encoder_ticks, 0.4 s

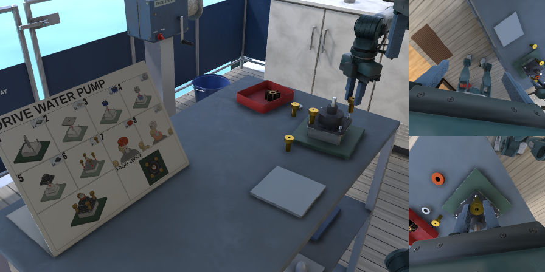R joints 61 82 -59 128 -92 94 -155, 334 -339 986, 0 0 -100, -33 94 0, 26. L joints 120 18 -83 68 -68 115 -123, 472 89 1267, 0 0 -100, 0 -100 0, 110. Torso joints 417. Base. Camera 860 672 1510, -8 -85 -53, -100 9 1
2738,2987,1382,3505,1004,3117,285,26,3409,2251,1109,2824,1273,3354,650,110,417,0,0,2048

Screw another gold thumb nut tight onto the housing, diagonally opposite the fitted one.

2726,2992,1375,3500,996,3097,275,0,3409,2251,1109,2824,1273,3354,650,110,417,0,0,2048
